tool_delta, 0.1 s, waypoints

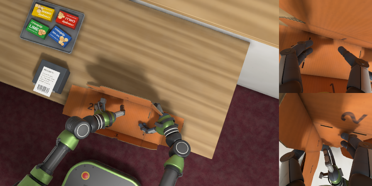R 33 1489 135, -65 64 40, -25 32 -92, 80, tips 0 -49 146, 12 47 146, -12 49 146. L -114 1469 171, 19 84 50, 98 -13 -15, 67, tips 0 43 146, 12 -40 147, -12 -42 147. Base. Camera 2309, 0 99 15, 100 0 0

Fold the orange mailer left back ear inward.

R505507509501501497498t500505500i500507502m500500500 L513415458477468441472t500481497i500516498m500516498 B500500500
